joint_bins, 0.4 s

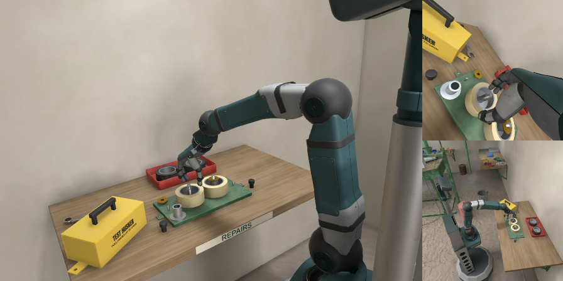R joints 12 1 111 33 -6, 541 -86 966, -5 -5 -100, 99 -12 -4, 54, tips 15 12 124, 24 81 125, 7 82 125. Torso joints 456. Base. Camera -68 630 1434, 55 -76 -34, -82 -56 -7

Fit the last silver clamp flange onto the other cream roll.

106 129 146 101 144 144 128 128 128 128 128 128 128 128 128 128 128 128 128
